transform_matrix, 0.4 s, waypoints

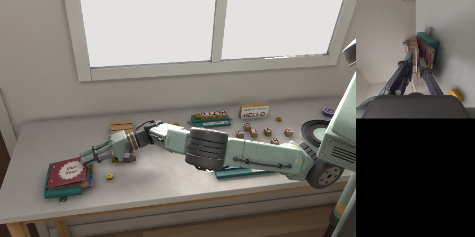R 868 292 65, 57 79 -22, -17 -15 -97, 14. Base. Camera 183 800 815, 44 -68 -58, -83 -56 2
matrix: 0.804 -0.165 0.571 0.868 -0.592 -0.153 0.791 0.292 -0.043 -0.974 -0.221 0.065; gripper: 0.014
base: 0.000 0.000 0.000

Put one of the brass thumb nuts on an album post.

matrix: 0.811 -0.153 0.564 0.846 -0.585 -0.208 0.784 0.271 -0.002 -0.966 -0.258 0.067
